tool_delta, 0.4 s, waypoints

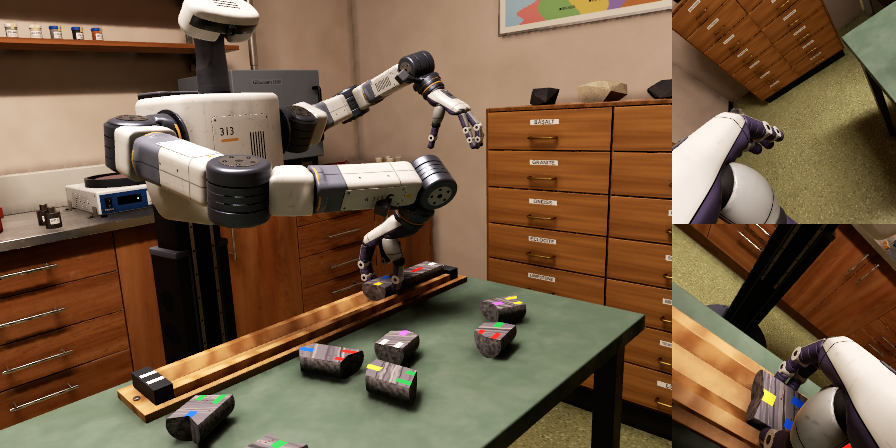R 69 323 966, 0 100 0, -68 0 74, 41, tips 15 18 124, 24 74 125, 6 74 125, -10 43 56, -22 42 51. L 283 100 1343, 0 100 0, -78 0 63, 96, tips 15 12 123, 21 -106 124, 4 -106 125, -13 -107 122, -28 -104 102. Base. Camera 366, -1 21 98, 100 6 0

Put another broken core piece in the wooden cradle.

R497500501500500500485t502518497i499491499m500491498r500500500l501499501 L500500500 B500500500
